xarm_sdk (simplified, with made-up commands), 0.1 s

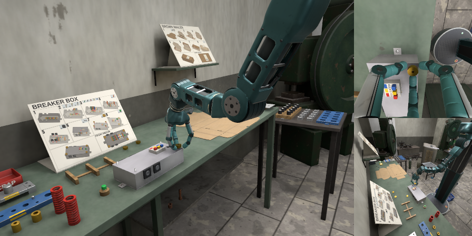R 536 -190 77, 0 0 -100, -81 59 0, 31, tips 0 -24 153, 20 12 152, -21 12 152. Base. Camera 40 539 433, 54 -80 -27, -83 -55 -6
arm.set_servo_cartesian([536.5, -190.1, 77.1, 179.8, 0.0, -126.0])
arm.set_gripper_position(179)
arm.move_thumb(0.0, -23.8, 152.6)
arm.move_index(20.5, 11.8, 152.1)
arm.move_middle(-20.9, 12.1, 152.4)
base.move(0.0, 0.0, 0.0)

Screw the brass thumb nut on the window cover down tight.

arm.set_servo_cartesian([536.9, -190.2, 77.6, 179.8, 0.0, -126.1])
arm.set_gripper_position(212)
arm.move_thumb(0.0, -27.2, 152.7)
arm.move_index(22.0, 12.8, 152.1)
arm.move_middle(-23.1, 13.0, 152.4)
base.move(0.1, 0.0, 0.0)
